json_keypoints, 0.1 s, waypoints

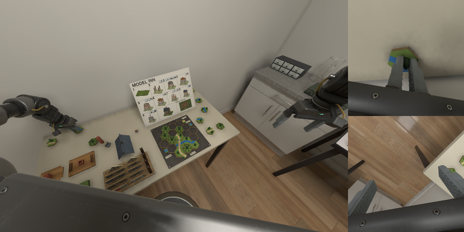R 470 -424 279, 0 0 -100, 0 100 0, 110. L 442 719 29, 16 5 -99, -28 96 0, 11. Base. Head 9 50. Camera 126 12 672, 63 10 -77, 16 -99 0
{"right": {"points": [470.1, -423.8, 398.8, 470.1, -488.8, 278.9, 470.1, -358.8, 278.8]}, "left": {"points": [422.6, 713.2, 146.9, 437.6, 734.0, 28.6, 446.4, 703.9, 28.6]}, "base": [0.0, 0.0, 0.000], "head": [0.156, 0.874]}

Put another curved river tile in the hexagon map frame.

{"right": {"points": [469.8, -424.4, 398.5, 469.8, -489.4, 278.5, 469.8, -359.4, 278.5]}, "left": {"points": [423.0, 711.3, 187.2, 441.2, 724.7, 68.9, 444.9, 705.0, 69.0]}, "head": [0.153, 0.874]}
